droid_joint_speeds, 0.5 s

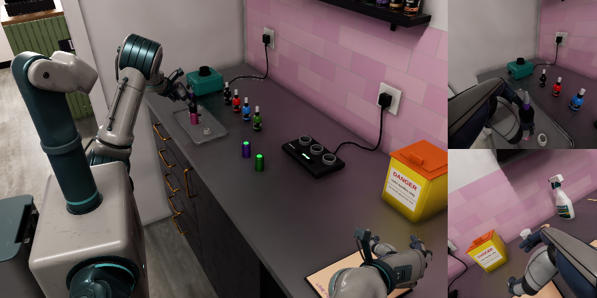R joints 116 64 58 107 42 17 -54, 656 -148 159, 37 83 -42, 91 -41 0, 60, tips 15 10 122, 24 85 123, 7 85 123, -8 31 78, -18 32 70. L joints 152 11 -72 112 110 -36 -39, 352 672 139, 57 -4 -82, -6 -100 0, 12, tips 16 -21 122, 16 -63 122, 7 -33 71, -8 -29 64, -17 -31 57. Torso joints 780. Camera 218 -593 798, 16 80 -58, 97 -23 -6

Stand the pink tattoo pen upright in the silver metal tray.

[0.00, 0.00, 0.00, 0.00, 0.00, 0.00, 0.00, 0.35, 0.000, 0.000, 0.000, 0.000, 0.000, 0.000, 0.000, 0.000, 0.000, 0.000, 0.000, 0.000, 0.000, 0.000, 0.000, -0.03, 0.06, 0.03, 0.00, 0.12, 0.04, -0.10, 1.00, -0.001, 0.004, 0.000, 0.000, 0.001, 0.000, 0.000, 0.000, -0.002, 0.000, 0.000, 0.000, 0.000, 0.000, 0.000, 0.000]
